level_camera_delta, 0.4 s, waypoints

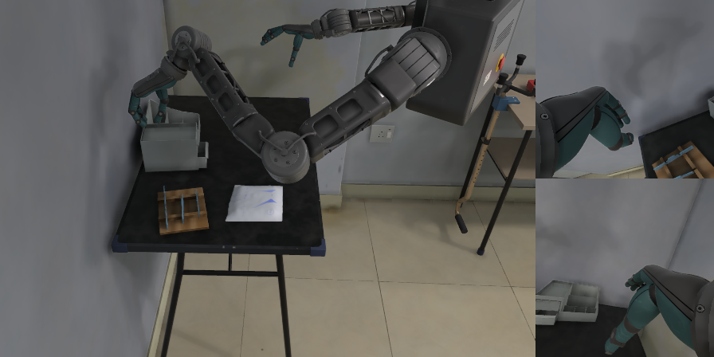R 43 671 1554, -57 81 -16, -80 -50 32, 96, tips 15 -12 123, 21 106 124, 4 106 125, -13 107 122. L -285 640 1068, -5 99 -8, 98 7 19, 18, tips 15 -30 124, 21 -63 125, 4 -63 125, -12 -64 122. Base. Camera 1737, 1 61 79, 100 -2 0

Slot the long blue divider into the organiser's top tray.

R454464429531470514500 L500500500500500500501t500500500i500500500m500500500r500500500 B500500500
